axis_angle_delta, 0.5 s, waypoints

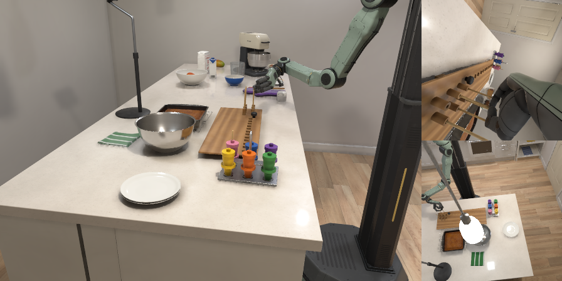R 577 -211 158, 87 25 -42, -28 96 0, 0, tips 22 47 129, 25 64 131, 8 52 84, -14 48 75. Base. Camera 496 1556 588, 16 -91 -38, -98 -17 0

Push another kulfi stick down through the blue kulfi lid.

position: 0.0 0.0 4.1; thumb: 0.3 1.7 -1.0; index: 0.4 -1.7 -1.1; middle: 0.0 0.1 -0.7; ring: 0.0 0.1 -0.5
base: 0.0 0.0 0.0
